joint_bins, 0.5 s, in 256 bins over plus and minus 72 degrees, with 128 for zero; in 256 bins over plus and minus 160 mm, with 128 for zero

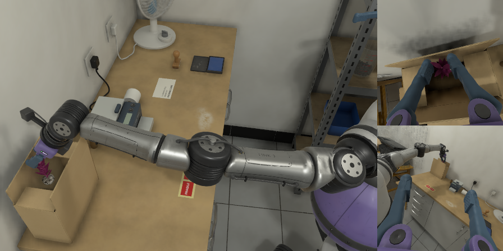R joints 59 37 0 140 -74 69 14, 282 -114 428, 18 98 -7, 98 -18 4, 100. L joints -64 121 60 23 -83 59 8, 550 839 240, 45 45 -77, 71 -70 0, 28. Torso joints 181. Camera -149 852 965, 56 -40 -72, -58 -81 1

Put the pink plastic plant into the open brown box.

128 128 128 128 128 128 128 255 123 135 71 124 192 113 120 64 128
